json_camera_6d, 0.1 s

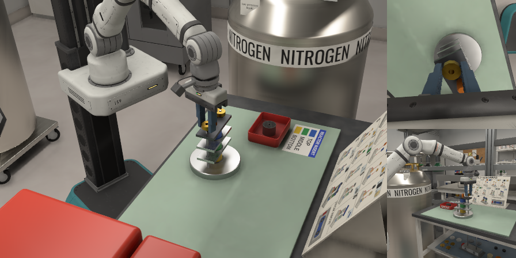R 36 -11 1279, 4 82 57, -69 -39 61, 29. Base. Camera 900, -5 -82 -57
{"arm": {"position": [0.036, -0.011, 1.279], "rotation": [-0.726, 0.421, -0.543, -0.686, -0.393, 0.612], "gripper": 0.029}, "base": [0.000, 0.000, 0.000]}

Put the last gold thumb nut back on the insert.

{"arm": {"position": [0.036, -0.006, 1.282], "rotation": [-0.726, 0.421, -0.544, -0.686, -0.393, 0.612], "gripper": 0.016}, "base": [0.000, 0.000, -0.001]}
